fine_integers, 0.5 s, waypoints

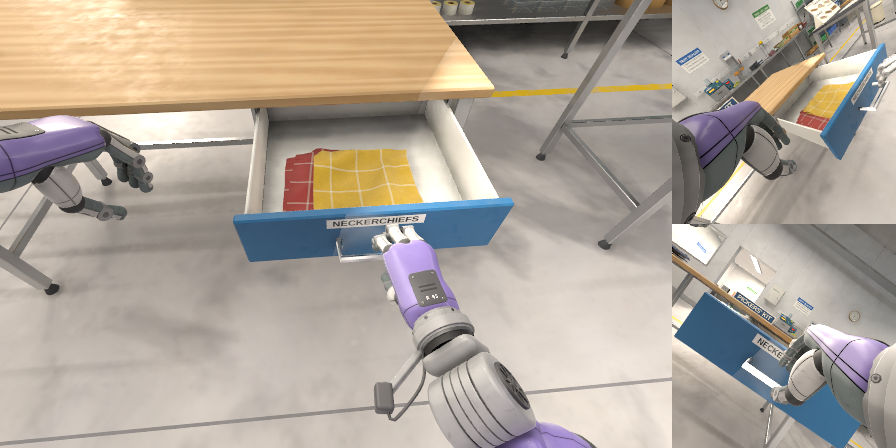R 441 -100 738, 65 8 -76, 75 10 65, 34, tips 15 22 124, 21 71 125, 4 71 125, -13 72 122. L 479 219 872, 21 -12 -97, -83 50 -24, 26, tips 15 -27 124, 21 -68 125, 4 -68 125, -13 -68 122. Base. Head -5 52. Camera 199 -6 1150, 61 -5 -79, -9 -100 0
44084,-10015,73790,16949,19413,7130,3398,1494,2225,12448,2113,7129,12546,409,7118,12509,-1283,7183,12200,47874,21923,87214,-14728,26150,-3173,2606,1522,-2659,12424,2110,-6764,12539,390,-6766,12516,-1282,-6766,12199,0,0,0,-859,9079

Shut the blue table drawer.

44503,-9009,73665,17517,17720,7328,3386,1509,2258,12444,2111,7133,12544,411,7122,12505,-1281,7186,12196,47024,25344,87225,-15890,25297,-3317,2583,1513,-2670,12424,2110,-6745,12535,388,-6760,12519,-1279,-6771,12196,6,-1,1,-888,9065
